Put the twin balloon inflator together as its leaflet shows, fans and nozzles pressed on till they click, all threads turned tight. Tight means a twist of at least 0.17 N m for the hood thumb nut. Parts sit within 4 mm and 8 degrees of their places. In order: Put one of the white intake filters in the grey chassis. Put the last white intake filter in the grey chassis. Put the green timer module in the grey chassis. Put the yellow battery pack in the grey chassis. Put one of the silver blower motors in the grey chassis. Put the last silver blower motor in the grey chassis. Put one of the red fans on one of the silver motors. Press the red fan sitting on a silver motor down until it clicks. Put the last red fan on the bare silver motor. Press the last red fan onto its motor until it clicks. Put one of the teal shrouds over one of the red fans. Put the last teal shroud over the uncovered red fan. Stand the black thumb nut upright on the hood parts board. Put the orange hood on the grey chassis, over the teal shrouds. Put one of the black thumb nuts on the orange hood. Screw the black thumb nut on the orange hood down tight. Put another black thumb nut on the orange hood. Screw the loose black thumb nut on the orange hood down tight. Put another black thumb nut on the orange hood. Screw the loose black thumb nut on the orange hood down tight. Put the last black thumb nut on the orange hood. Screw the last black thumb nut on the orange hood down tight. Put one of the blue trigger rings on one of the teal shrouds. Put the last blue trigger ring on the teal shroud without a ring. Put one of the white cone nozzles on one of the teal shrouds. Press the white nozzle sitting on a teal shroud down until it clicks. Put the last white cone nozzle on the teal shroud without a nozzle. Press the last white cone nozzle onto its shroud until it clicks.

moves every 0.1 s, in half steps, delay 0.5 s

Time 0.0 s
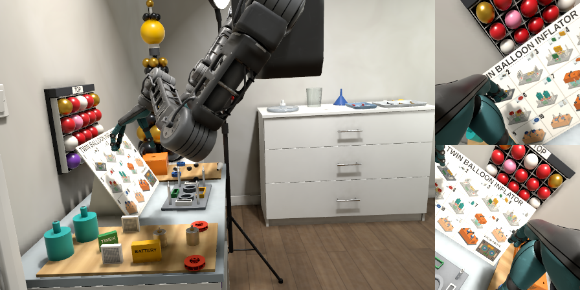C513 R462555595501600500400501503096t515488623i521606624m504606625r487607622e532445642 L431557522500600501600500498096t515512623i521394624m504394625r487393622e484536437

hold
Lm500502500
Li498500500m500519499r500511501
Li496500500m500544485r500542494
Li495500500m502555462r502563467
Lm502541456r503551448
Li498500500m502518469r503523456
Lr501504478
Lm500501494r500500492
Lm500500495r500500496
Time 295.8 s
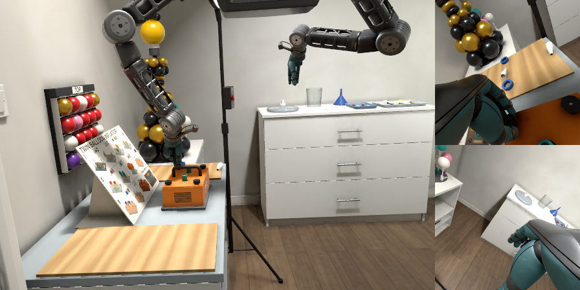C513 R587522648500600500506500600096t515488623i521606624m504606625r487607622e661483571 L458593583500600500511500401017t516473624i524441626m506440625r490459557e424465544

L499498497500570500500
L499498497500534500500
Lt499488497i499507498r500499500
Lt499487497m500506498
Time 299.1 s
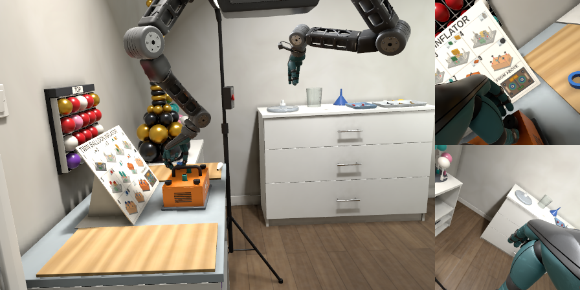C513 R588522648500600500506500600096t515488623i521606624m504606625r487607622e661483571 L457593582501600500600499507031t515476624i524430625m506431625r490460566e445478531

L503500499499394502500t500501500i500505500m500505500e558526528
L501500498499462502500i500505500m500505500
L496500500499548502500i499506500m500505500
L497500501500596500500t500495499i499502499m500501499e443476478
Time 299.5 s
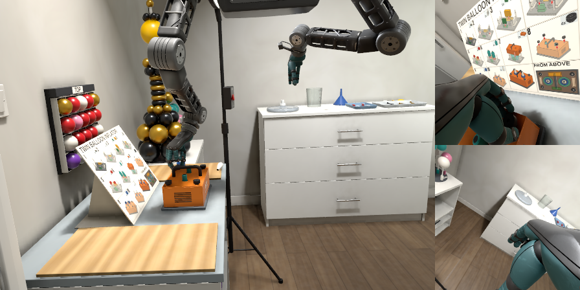C513 R588522648500600500506500600096t515488623i521606624m504606625r487607622e661483571 L457593582501600500561499579024t515473624i524434625m506434625r490460566e463487532

L498500503501608498500t501490498i499502498m500502498r500500498
L498498503501610498500t501486497i499504498m500503498r500500497
L499498502500608500500t501486497i499506498m500505498e428464487
L499498502500608500500t500487497i499507498r500500497
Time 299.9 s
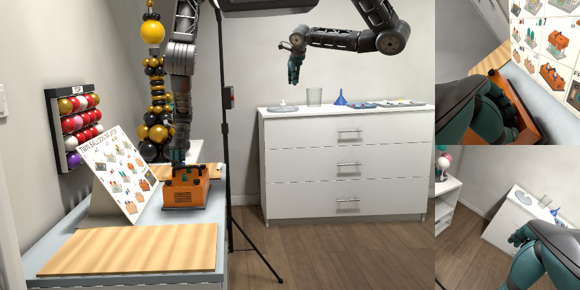C513 R587522648500600500506500600096t515488623i521606624m504606625r487607622e661483571 L457593581500600500519500598020t515474624i524439626m506439626r490460566e473492536

L499498502501608498500r500500497
L499498502501606498500e420456511
L499498502501606498500t499488497r500500497
L499498502501606498500
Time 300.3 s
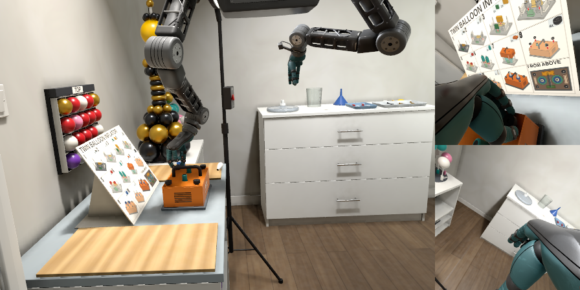C513 R588522648500600500506500600096t515488623i521606624m504606625r487607622e661483571 L457593582500600500583500556017t516472624i524439625m506439625r490460564e461486532

L499498502501606498500r500499497e428458535
L499498502501606498500
L501498503499608497500
L501500503499608497500t498488497r500499499
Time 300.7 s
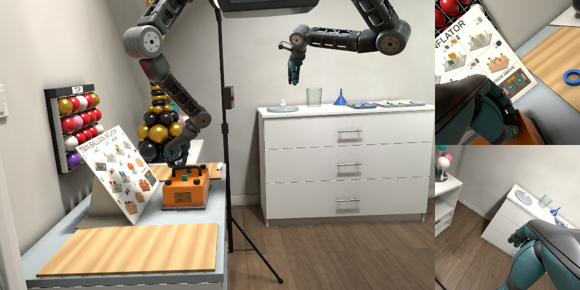C513 R588522648500600500506500600096t515488623i521606624m504606625r487607622e661483571 L457593582500600500598500480017t516471624i524439625m506440625r490460561e444478532

L501498503501606498500
L502498501501606498500e459472561
L502498501501606498500r499499499
L502498501499602497500t500490497i499506498
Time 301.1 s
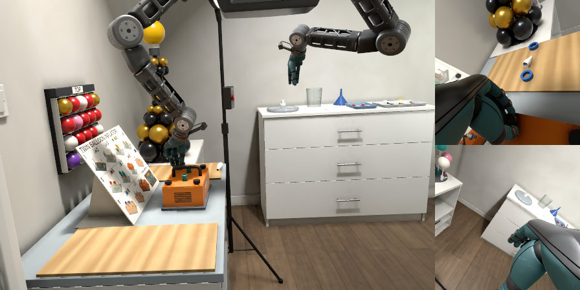C513 R588522648500600500506500600096t515488623i521606624m504606625r487607622e661483571 L458593583500600500554500416017t516471624i524439625m506439625r490459557e430469539

L502500501499596497500t500488496m500506497r500499499
L499500502498572499500t500490497i499505498m500505498
L499498502500536500500t499492498i499504499
Lt499490497i499505498
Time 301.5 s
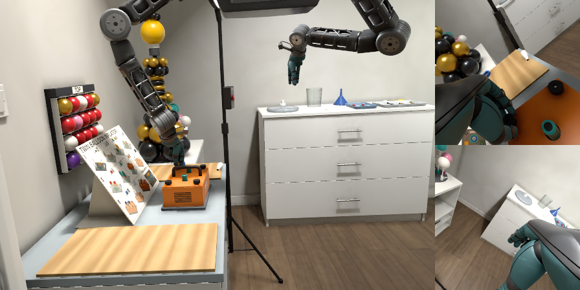C513 R587522648500600500506500600096t515488623i521606624m504606625r487607622e661483571 L458593583500600500477500403017t515471624i524439625m506439625r490458557e419462550

Lt499492498i499505499
Lm500504499
Lt499496499i499502499m500502499
Lt500499500i500500499m500500499
